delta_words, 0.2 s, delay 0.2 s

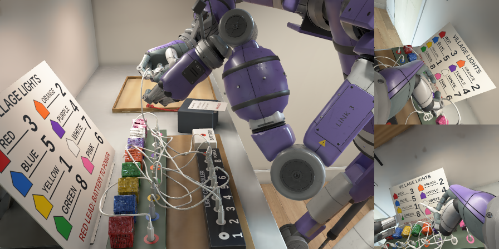R -84 248 830, -16 57 -80, -98 0 19, 0, tips 18 35 106, 19 55 107, 6 45 63, -10 43 56. L -82 232 730, -65 45 61, 41 -46 79, 13, tips 18 -27 106, 18 -67 107, 6 -43 74, -10 -40 66. Base. Camera 465, -1 40 92, 100 1 0

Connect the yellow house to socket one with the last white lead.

R down 2 near 10 tipaway 0t500515494i505481481m500500500r500500500 L right 22 up 36 away 30 tipaway 3 cw 7 tipright 5 close 1t500501500i500500500m500500500r500500500 B500500500
